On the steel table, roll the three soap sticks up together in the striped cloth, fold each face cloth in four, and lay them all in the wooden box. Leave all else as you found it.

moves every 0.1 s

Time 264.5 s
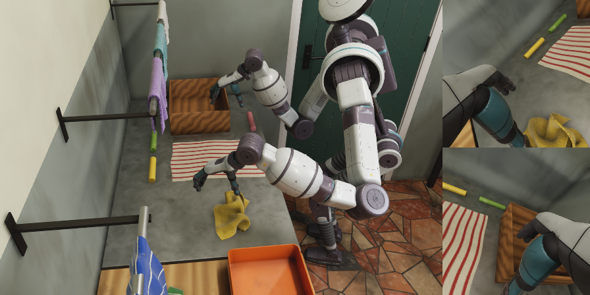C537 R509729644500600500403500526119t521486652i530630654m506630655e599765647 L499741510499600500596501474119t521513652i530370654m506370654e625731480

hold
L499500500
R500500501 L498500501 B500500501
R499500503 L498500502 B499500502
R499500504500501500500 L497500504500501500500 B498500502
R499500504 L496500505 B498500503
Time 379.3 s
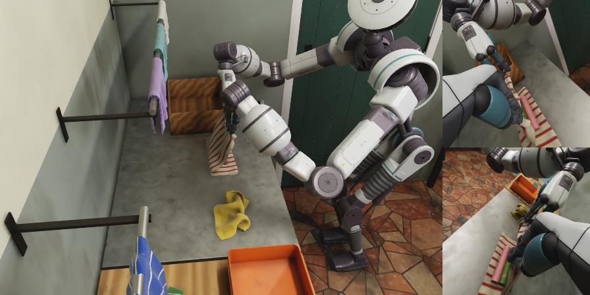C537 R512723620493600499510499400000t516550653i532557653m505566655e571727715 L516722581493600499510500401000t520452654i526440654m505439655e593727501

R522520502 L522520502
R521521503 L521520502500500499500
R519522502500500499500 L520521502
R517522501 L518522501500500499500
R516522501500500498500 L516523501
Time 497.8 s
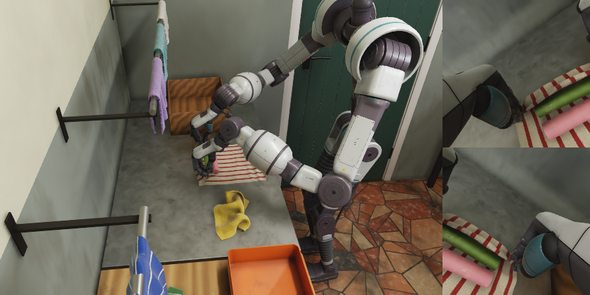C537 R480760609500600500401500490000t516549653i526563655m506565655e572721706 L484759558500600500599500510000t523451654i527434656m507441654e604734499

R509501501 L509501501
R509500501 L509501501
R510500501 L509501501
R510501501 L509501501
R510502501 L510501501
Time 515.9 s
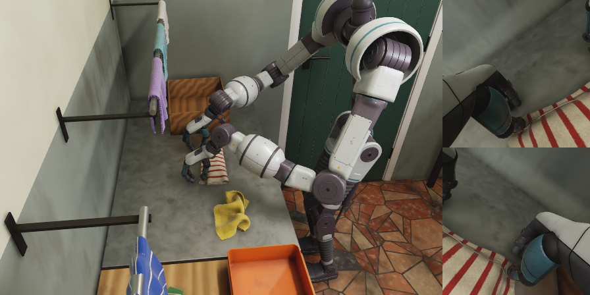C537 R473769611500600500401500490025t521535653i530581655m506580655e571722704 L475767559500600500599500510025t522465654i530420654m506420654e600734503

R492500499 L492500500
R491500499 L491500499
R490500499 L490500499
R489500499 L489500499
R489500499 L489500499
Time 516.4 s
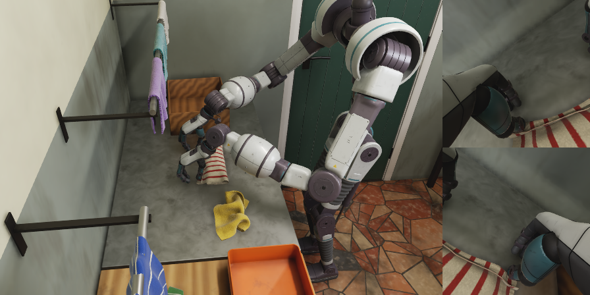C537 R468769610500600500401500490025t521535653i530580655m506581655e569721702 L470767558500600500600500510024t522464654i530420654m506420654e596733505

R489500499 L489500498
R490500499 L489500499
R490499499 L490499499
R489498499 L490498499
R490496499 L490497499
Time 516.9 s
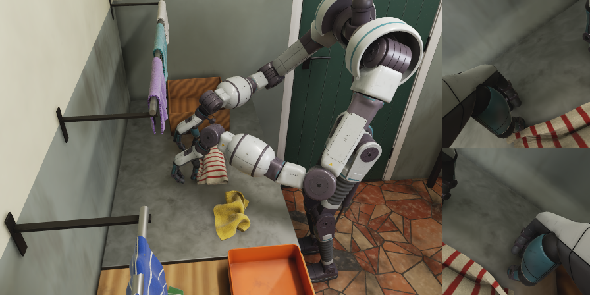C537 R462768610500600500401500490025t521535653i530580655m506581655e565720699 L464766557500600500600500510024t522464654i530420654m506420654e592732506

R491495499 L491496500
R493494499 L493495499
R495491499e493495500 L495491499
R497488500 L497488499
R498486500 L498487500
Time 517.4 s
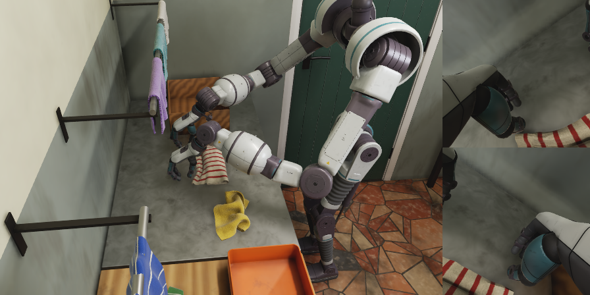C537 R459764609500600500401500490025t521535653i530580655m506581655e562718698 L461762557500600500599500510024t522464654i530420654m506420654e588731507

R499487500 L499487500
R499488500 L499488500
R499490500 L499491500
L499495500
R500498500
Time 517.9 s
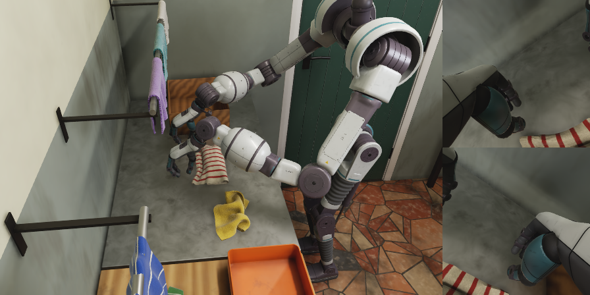C537 R459759609500600500401500490025t521535653i530580655m506581655e561717698 L461758557500600500599500510024t522464654i530420654m506420654e587730507

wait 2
Li500499501
Lt518492500i501486502m500494503
Lt548472490i503454497m500477506
Lt560450471i505425481m499425496
Lt542435453i506430471m500409477
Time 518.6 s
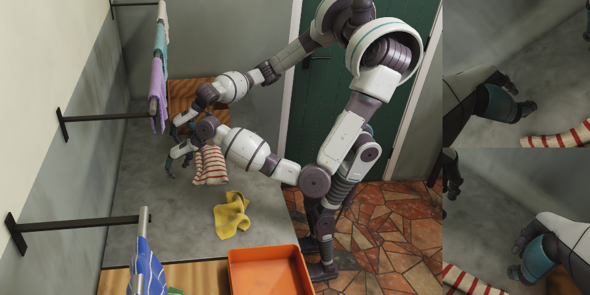C537 R459759609500600500401500490025t521535653i530580655m506581655e561717698 L461757557500600500599500510040t570438644i533371652m505386661e586729507

Lt502433447i505455471m501426465
Lt487457465i503480482
Lt490483486i501490490
Lt492496500m500496496
R500499500 L501500501t495498500
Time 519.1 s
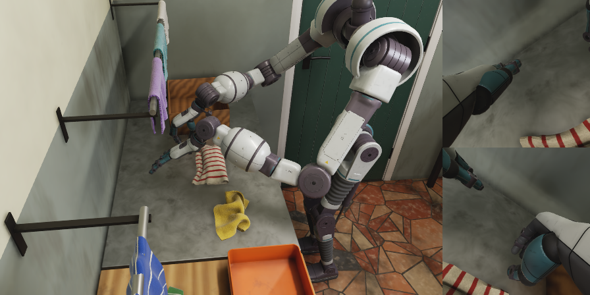C537 R459759609500600500401500490025t521535653i530580655m506581655e561717698 L461757557500600500599500510037t577374592i538323620m506311626e586729507

R501495501 L505501503500502502500
R502491502 L509501507500505504500
R504486503 L514502510500508506500e517503488
R506481503 L517502512500509507500
R506477504 L519503512501510508500
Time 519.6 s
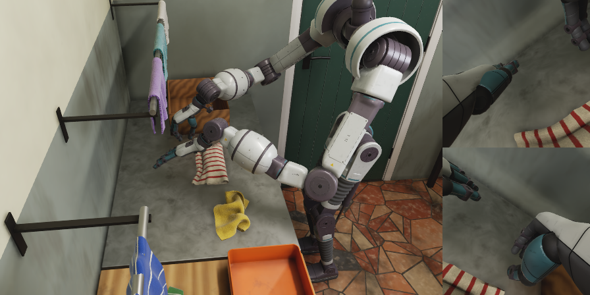C537 R460753610500600500401500490025t521535653i530580655m506581655e561716700 L465758561492600500600508500035t572372592i538323619m506310625e593731502

R507477505 L521505514501511509500
R508474505 L521506514501512509500
R508472505e495491509 L521505514502512509500
R508472505e495490509 L519505513502511508500
R509473505e496491508 L518507512502511507500
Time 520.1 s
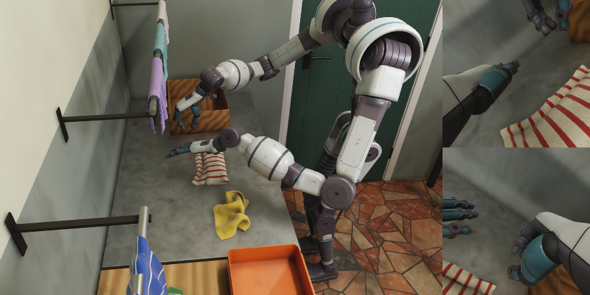C537 R464739613500600500401500490025t521535653i530580655m506581655e559712705 L476760569476597505595524480035t572372592i538323620m506310625e607733495

R509472505 L515507510502510507500
R510471506 L514510509502510507500
R511469507 L514513508503510506500
R513465507 L513515507503510506500
R514464507 L512517507503509506500
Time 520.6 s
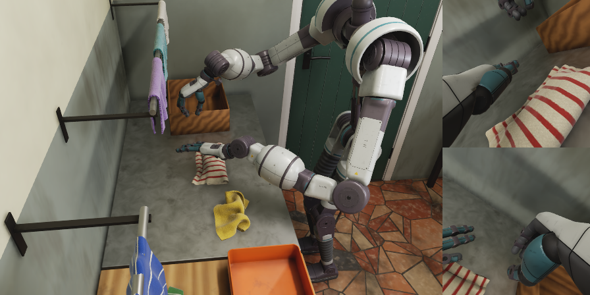C537 R470723616499600500401499490025t521535653i530580655m506581655e558708709 L483765574466593514586537464035t572372592i538323620m506310625e616731488

R515465507 L512518507504509505500
R514466507 L511518506504509505500
R512470506e492487506 L509516505503508505500
R509476505 L507514503502506503500
R507482504 L504510502502504502500
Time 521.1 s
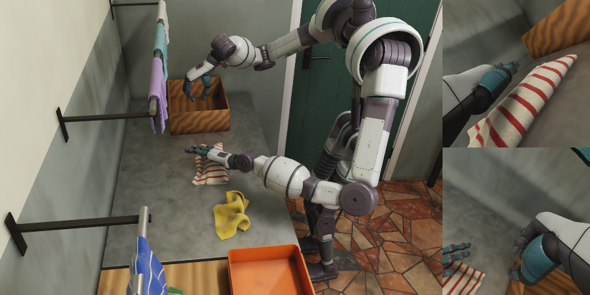C537 R477706620499600500401499490025t521535653i530580655m506581655e555702712 L488774578461589524576546454035t572372592i538323620m506310625e619729482

R504491503
R501498501
hold
L500500500
hold
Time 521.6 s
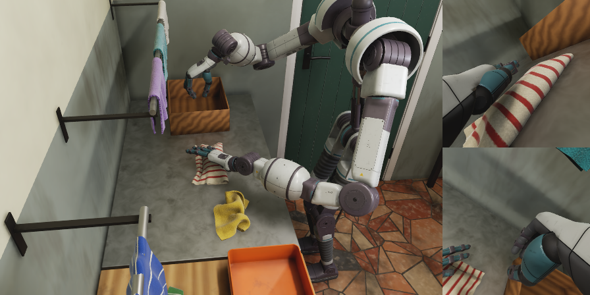C537 R478704620500600500401500490025t521535653i530580655m506581655e554702713 L489775578460588525575547453035t572372592i538323620m506310625e619728481

L500502501
L499503502
L499505503
L499507503499500499500
L499508503
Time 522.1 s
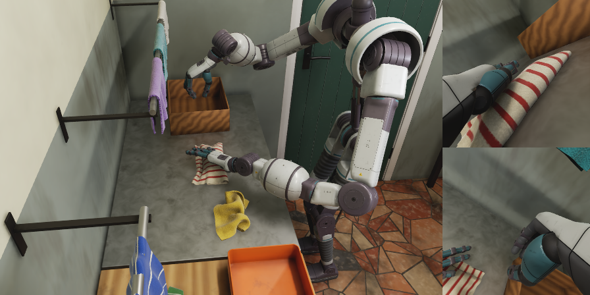C537 R478704620500600500401500490025t521535653i530580655m506581655e554702713 L488778579461589525575546453035t572372592i538323620m506310625e619729482

L499508503
L499508504500500499500
L499508503
L499506502499500499500
L500505501
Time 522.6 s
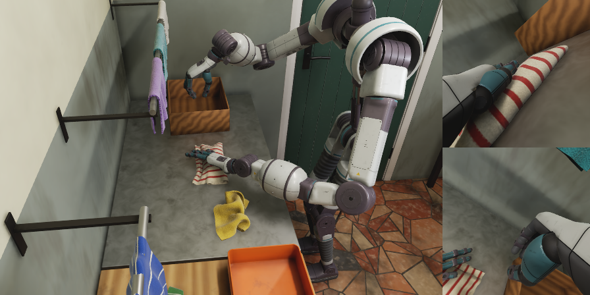C537 R478704620500600500401500490025t521535653i530580655m506581655e554702713 L488782581463590524576544452035t572372592i538323620m506310625e618730485

L500502501
hold
hold
L502501500
L505501501
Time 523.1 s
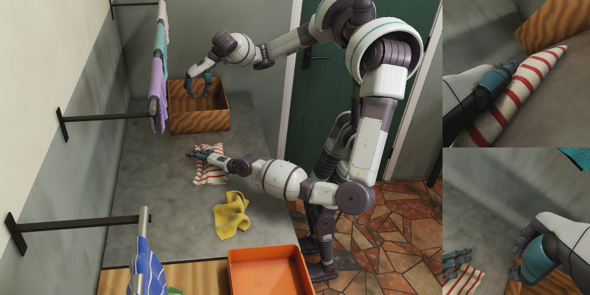C537 R478704620500600500401500490025t521535653i530580655m506581655e554702713 L488782581463590524576544452035t572372592i538323620m506310625e618730485

L507501501
L508500501
L510500501
L512501501
L513501501t501500500
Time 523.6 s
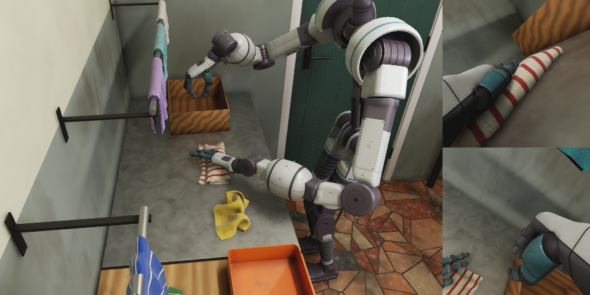C537 R478704620500600500401500490025t521535653i530580655m506581655e554702713 L494782581463590524576544453035t572372592i538323620m506310625e622731485

L513501501
L514501501
L514501501t501501500
L514501501
L514501502t500500501
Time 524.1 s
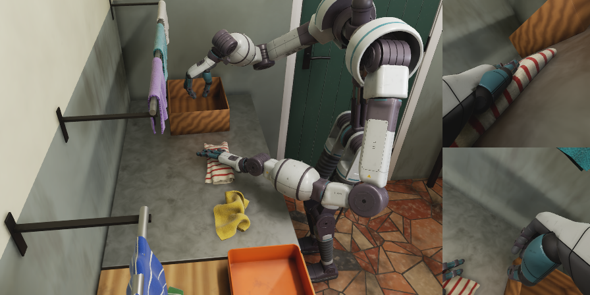C537 R478704620500600500401500490025t521535653i530580655m506581655e554702713 L501782582463590524576544453036t573372591i538323620m506310625e629732485

L513501501
L513501502t499500501
L512501502
L512501502t499500500
L510500501
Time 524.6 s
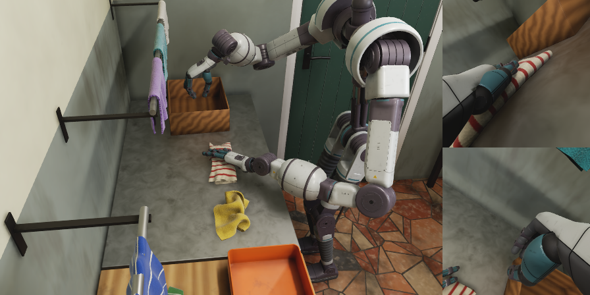C537 R478704620500600500401500490025t521535653i530580655m506581655e554702713 L508782583463590524576544453035t572372592i538322619m506310625e636733485

L509500501
L507500500
L504501500
L502501500
R500500500 Li500501501
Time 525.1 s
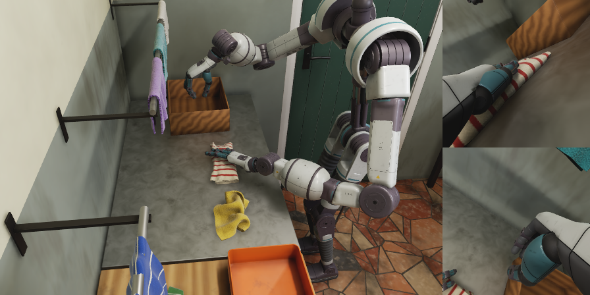C537 R478704620500600500401500490025t521535653i530580655m506581655e554701713 L510782583462589524576545453036t572372592i537322619m506310625e639733485

hold
Li500502501
hold
L503500500t501500500
L505500500i501501502
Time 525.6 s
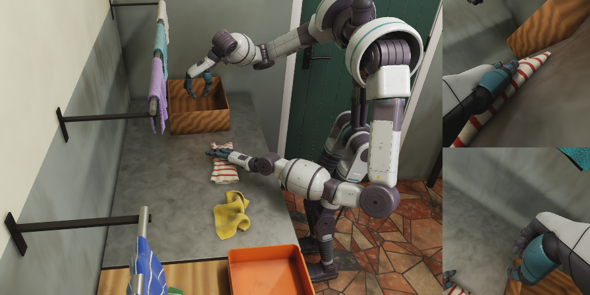C537 R478704620500600500401500490025t521535653i530580655m506581655e554701713 L511782583462590524576545453035t573372592i537322618m506310625e639733485

L508500501
L510500501
L512501501i500502503
L513501501
L514501501t499500500i500503503
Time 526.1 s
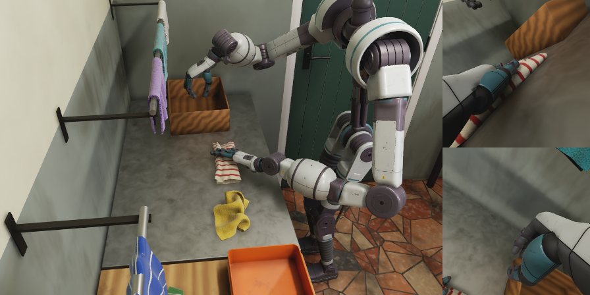C537 R478704620500600500401500490025t521535653i530580655m506581655e554701713 L517782583462589524576545453036t573372592i537322619m506310625e644733485

L515501500
L516501500
L517500501
L517500501
L517500501500501500500i501501501
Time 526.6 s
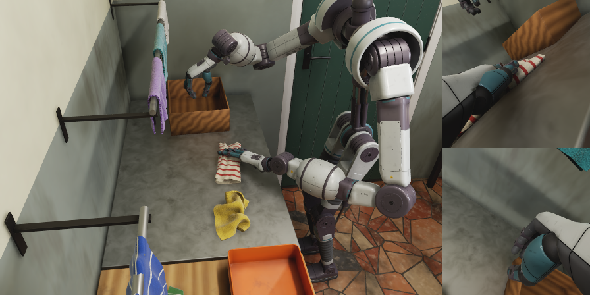C537 R478704620500600500401500490025t521535653i530580655m506581655e554702713 L525782583462589524576545453035t572372592i537324620m506310625e653732485

L517501501
L517501501
L517501500
L516501500m500501501
L514501501m500501502
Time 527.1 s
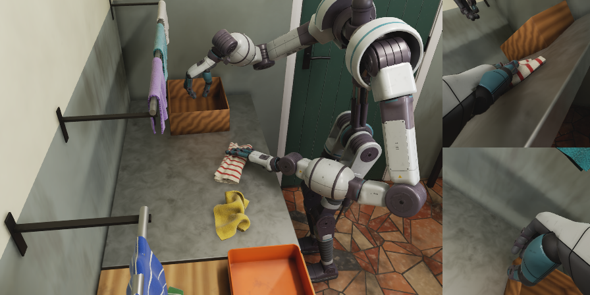C537 R478704620500600500401500490025t521535653i530580655m506581655e554701713 L534782584462589525576545453035t572372592i538324620m506309624e661730485

L513501501i501500500
L511501500
L510501500m500503503
L508500500i500500501e504497497
L506500500i499500500
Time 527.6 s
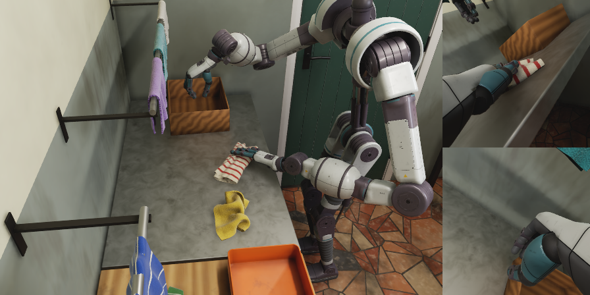C537 R478704620500600500401500490025t521535653i530580655m506581655e554702713 L539782584462589524576545453036t572372592i538323620m506310625e666729485

hold
Lm501503503
L500501501
hold
Lm500503504
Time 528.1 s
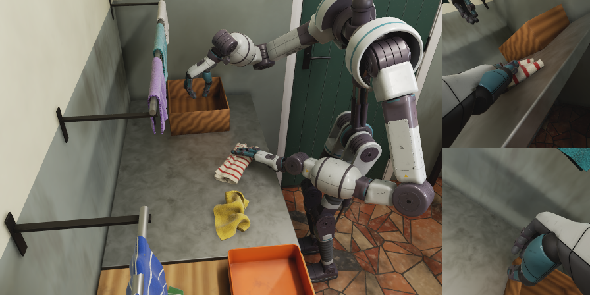C537 R478704620500600500401500490025t521535653i530580655m506581655e554702713 L540782584462589525575545453035t572372592i537323620m506310625e667729485

hold
hold
hold
L500499500499500499500
L500496500m501504504
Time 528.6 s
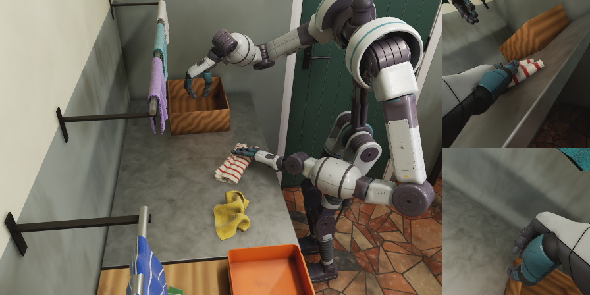C537 R478704620500600500401500490025t521535653i530580655m506581655e554702713 L540781584462589524576545453035t572372592i537323620m506311626e667729485

L499492500
L499488500
L500485500m500499499
L500484500m500497497
L498481497500499499500
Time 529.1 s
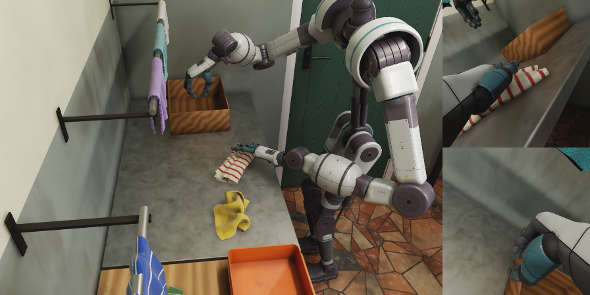C537 R478704620500600500401500490025t521535653i530580655m506581655e554702713 L540774584463590524576544452034t572372592i537323620m507312627e666728483

L496475495499497499500
L495470491498495497500
L494466488498494496500
L492463486498493496500
L492463485497492495500
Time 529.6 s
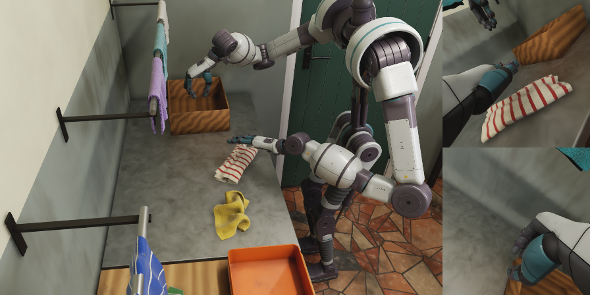C537 R478704620500600500401500490025t521535653i530580655m506581655e554701713 L537757578466592518583538460035t572372592i537323620m507311626e664728482

L492465485497492495500
L492467486498492496500
L493473488498494497500
L495480491498495497500
L497489495
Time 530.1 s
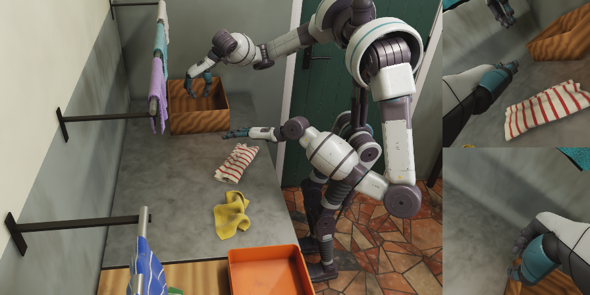C537 R478704620500600500401500490025t521535653i530580655m506581655e554702713 L534743571471595511590531469035t572372592i537323620m507311626e657730483

hold
hold
hold
Lt513509505i499505507m499503503
Lt528539524i497517517m499513512
Lt517575546i494536528m499529521
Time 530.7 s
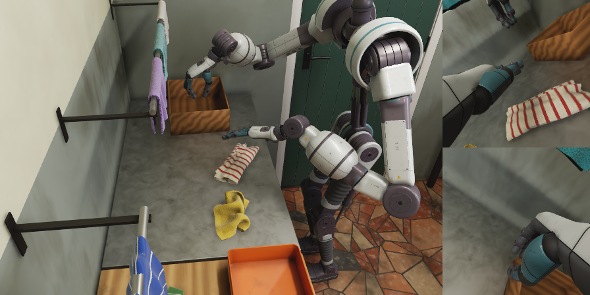C537 R478704620500600500401500490025t521535653i530580655m506581655e554702713 L534743571471595510590531469042t587385600i536329628m506316631e657731484

Lt475601554i494537524m500542520
Lt429601536i496523512m500542514
Lt438564515i499510504m500527507
Lt459530500m500513503
Lt485513497
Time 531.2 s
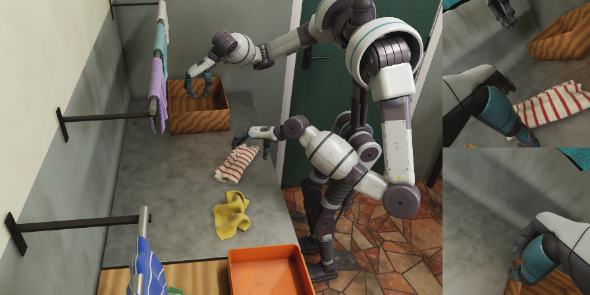C537 R478704620500600500401500490025t521535653i530580655m506581655e554702713 L534743571471595510590531468116t529507654i530373654m506368654e657731484

Lt492507497e497497495
Le489491484
L499500499t498502499e481484473
Le477480470
Le476478470
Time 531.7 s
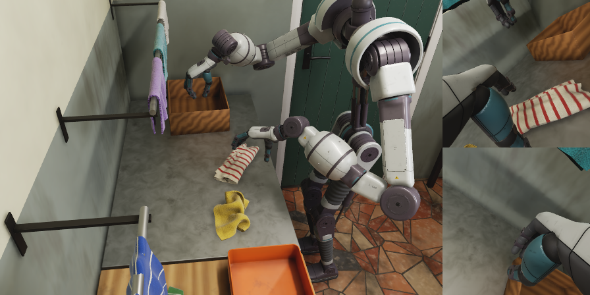C537 R478704620500600500401500490025t521535653i530580655m506581655e554702713 L533743571471595510590531469119t521514651i530373654m506370655e650725474

Le476478472
L500500500e476478474
Le476478476
L499499499500500500500e476477478
Le476478480
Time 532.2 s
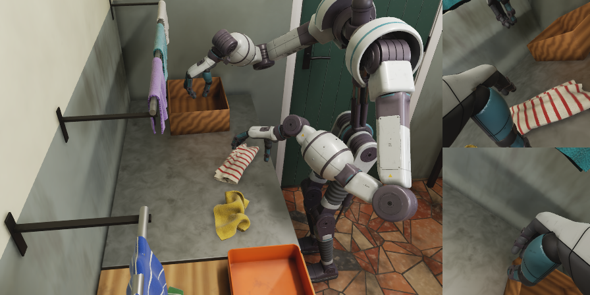C537 R478704620500600500401500490025t521535653i530580655m506581655e554701713 L533743571471595510590531468119t521514652i530373654m506370655e638714461

Le476478481
Le477478483
Le481481487
hold
hold
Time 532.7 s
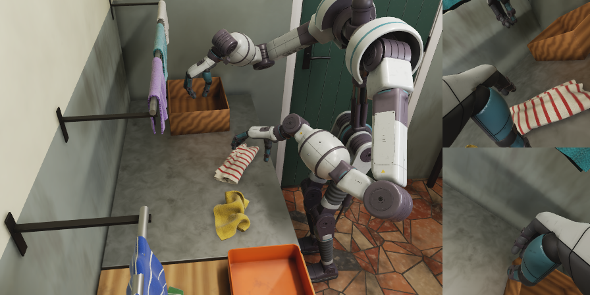C537 R478704620500600500401500490025t521535653i530580655m506581655e554701713 L534743571471595510590531468119t521514652i530373655m506370655e628704454

hold
hold
hold
hold
R500499500t500497500i500503500m500503500 L490495499500498500500t500491502i500502500m500503500
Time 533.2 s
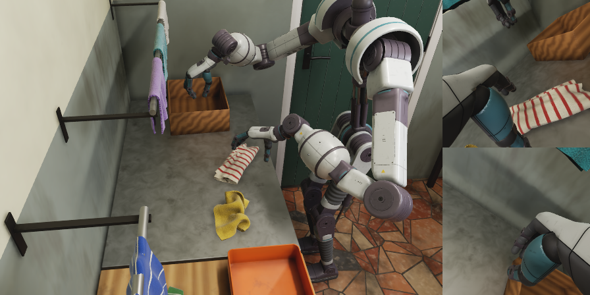C537 R478704620500600500401500490025t521535653i530580655m506581655e554701713 L533743571471595510590531468119t521514652i530373655m506370655e628704454

R500498500500500501500t500494500i500507500m500506500 L480490499500496500500t500487502i500505500m500507500e485505506
R499497499500500502500t500491500i500510500m500509500 L471485499500494500500t500486501i500507500m500509500e477506509
R498497499500500503500t500490500i500510500m500510500 L466482499500493500500t500488500i500504498m500510500e474508512
R498494500500500503500t500489500i500510500m500511500 L461478498500493501500t500490500i500503498m500510500e470509515
R499493500499500504500t500489500i500510500m500510500 L459474499500492501500t500490500i500504499m500511500e466509517
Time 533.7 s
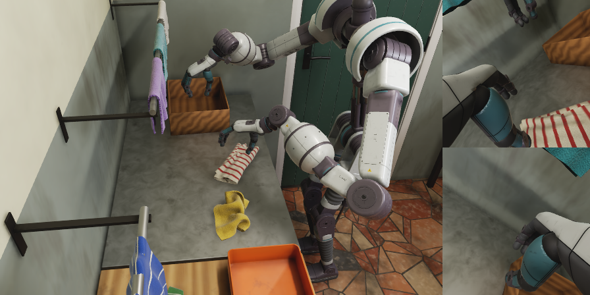C537 R477702620496600500401496490054t521521653i530595655m506595655e554701713 L516734570470595507593531479088t521493653i530384655m506385655e617708459

R499491499499500504500 L458470499500492501500t500494500i500507500m500511500
R499489499499500505500 L457467499500492501500t500496500i500510500m500511500
R498490499500500505500 L459466499500492502500t500497500i500510500m500505500
R498490499500500506500 L463465500500492502500t500497500i500504500m500505500
R499488499499500506500 L468464500499492502500t500497500i500504500m500504500e463498518
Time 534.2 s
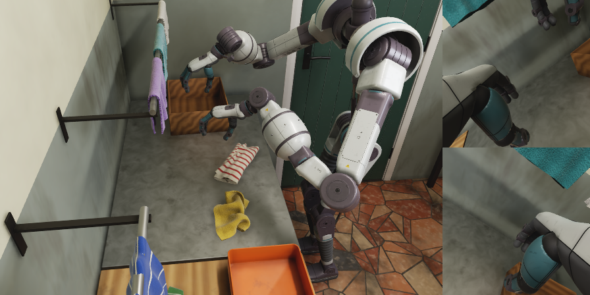C537 R476696619486599499402486490064t521516653i530600655m506600655e554701714 L495716569467594503594533493070t521487653i530396655m506397655e597710470

R499487499499500506500 L473464501499493502500t500499500i500502500m500501500
R499484499499500507500 L478462502500494503500t500491500i500507500m500503500
R499479499499500509500 L481460502500495504500t500499500i500502500m500501500
R499474499499500511500 L483456502499495506500t500495500i500504500m500503500e471490513
R499471499499500512500 L485453503499495507500t500503500i500499500m499500500e470488513
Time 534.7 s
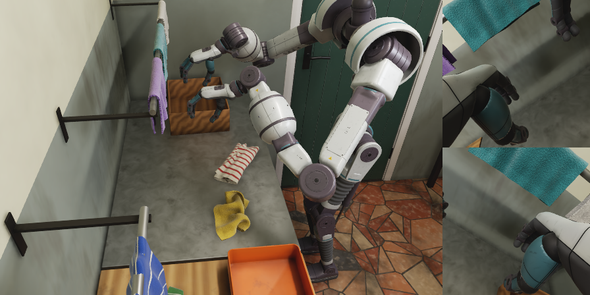C537 R474685619470595497405470490064t521516653i530600655m506600655e554699715 L484694570460592499592540502060t521481653i530402655m506401655e580707478

R499467498499500513500 L486451503499495507500m500499500e470487514
R499464499499500512500 L487450504500496506500m500499500e469486515
R498461499498500511500 L488448503500496506500e469482514
R497460499499500510500 L490448502499497505500
R497459499499500507500 L492448501499498504500
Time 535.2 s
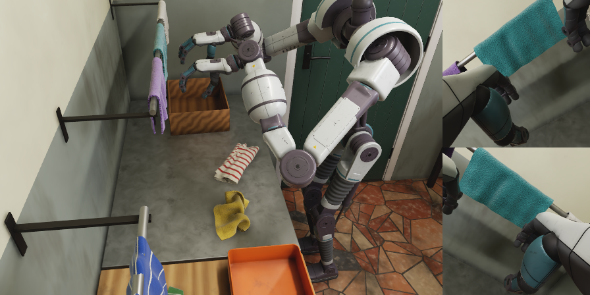C537 R473665618452588495413452491064t521516653i530600655m506600655e550695715 L477667571451587495587549508064t521484653i530400655m506400655e564699485

R497459499e481481493 L493448501
R497456499500500501500e476476491 L495447500
R498451500e474473489 L496444500
R498450500e473472486 L497445500
R498447499e473469485 L498444500
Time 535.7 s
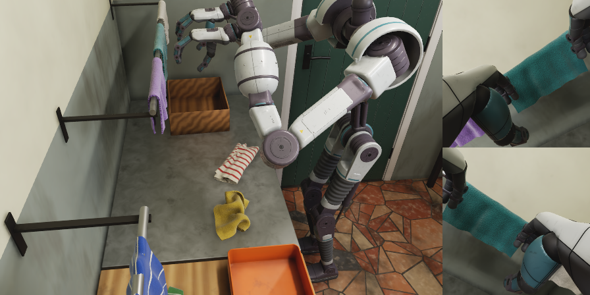C537 R471640618450587495414450491064t521516653i530600655m506600655e538683709 L475638571451587495586550509064t521484653i530400655m506400655e549683492

R498450499e475468485 L498447500
R497454500e478470487 L497453500
R494460499e481473487 L494460499
R490467499500500498500e484475487 L490466499501500499500
R483472498500500495500 L483472498501500495500
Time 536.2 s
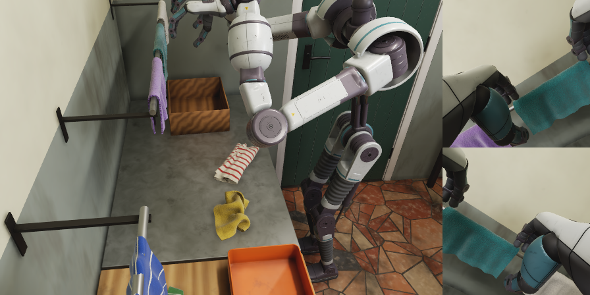C537 R468619618453588495412452491064t521516653i530600655m506600655e527667702 L472617570452588495587548509064t521484653i530400655m506400655e538667497

R476474497501500493500 L476475497501500492500
R475480498501500492500 L475481497501500492500
R479487498500500493500 L479486497501500493500
R488493499500500496500 L488493499
hold
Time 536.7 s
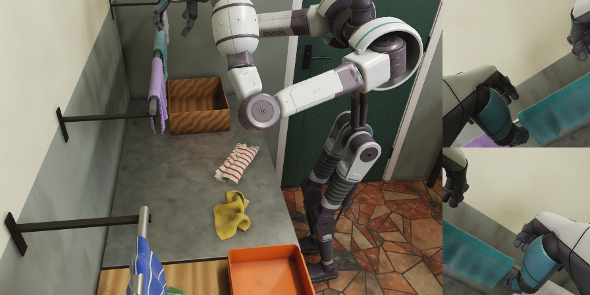C537 R458611617463593496407463491064t521516653i530600655m506600655e520657694 L462610569463593496592537509064t521484653i530400655m506400655e532656503

hold
hold
hold
hold
R498501500 L498501500
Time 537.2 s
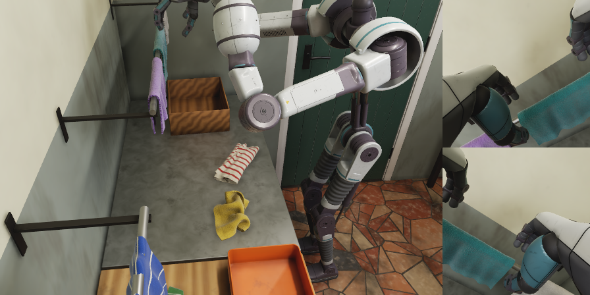C537 R458611617463593496408463491064t521516653i530600655m506600655e520657694 L463609570462593496592538509064t521484653i530400655m506400655e532656503

R498501500 L498500500
L499500500
hold
hold
R494500499500500498500 L495501499500500498500
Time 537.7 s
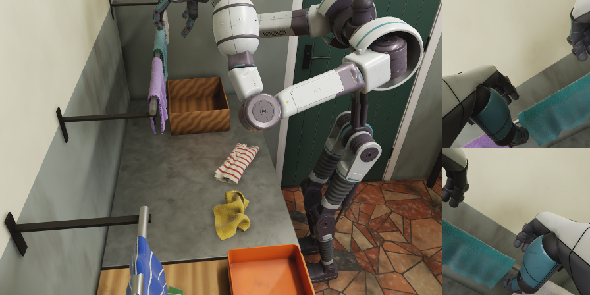C537 R458611617463593496408463491064t521516653i530600655m506600655e520657694 L462609570463593496592538509064t521484653i530400655m506400655e532656503

R488501499500500497500 L489502498501500496500
R483502498501500495500 L483502498501500495500
R481504497501500494500 L480504498501500495500
R480503496500500494500 L480505498500500494500
R482503497500500494500 L482506498500500494500
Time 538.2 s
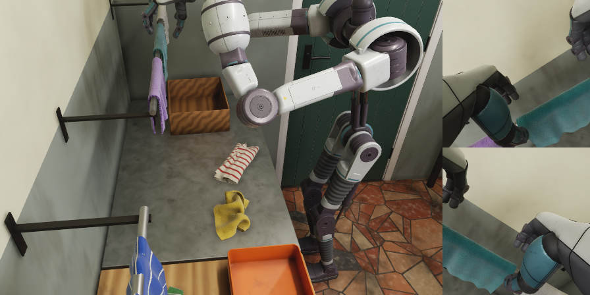C537 R449613615473596497404472491064t521516653i530600655m506600655e518654690 L453612569473596497596528510064t521484653i530400655m506400655e530654506

R485505498501500495500 L486506498501500495500
R489507499501500495500 L489507499501500495500
R491510499500500495500 L491511499501500495500e499499501
R492511499500500496500 L492513499500500496500
R494513499501500497500 L495514499500500497500
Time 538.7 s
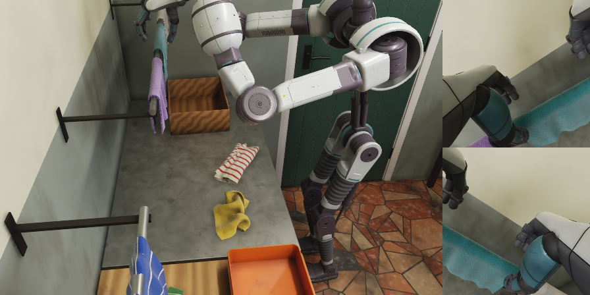C537 R444618615482598498402482490064t521516653i530600655m506600655e517652686 L448617568482598498598519510064t521484653i530400655m506400655e529652508

R497512499 L497513500
R499510500 L499511500
R500510501 L500511500500500500500
R501510501 L501510500
R500509500 L500510500
